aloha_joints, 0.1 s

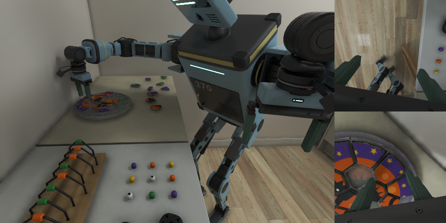R joints 122 69 -87 86 90 -93 2, 525 -489 59, -1 0 -100, 26 -97 0, 59. L joints 122 73 -59 121 -73 116 -90, 392 363 201, 0 0 -100, 61 -79 0, 110. Torso joints 324. Base. Camera 773 445 439, -58 -66 -48, -76 65 1
[2.125, 1.268, -1.033, 2.115, -1.281, 2.016, -1.576, 1.00, 2.125, 1.206, -1.519, 1.509, 1.563, -1.616, 0.040, 0.54, 0.324, 0.000, 0.000, 0.000]

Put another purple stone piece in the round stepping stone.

[2.125, 1.269, -1.032, 2.117, -1.280, 2.016, -1.575, 1.00, 2.128, 1.327, -1.492, 1.671, 1.576, -1.645, 0.203, 0.54, 0.324, 0.000, 0.000, 0.000]
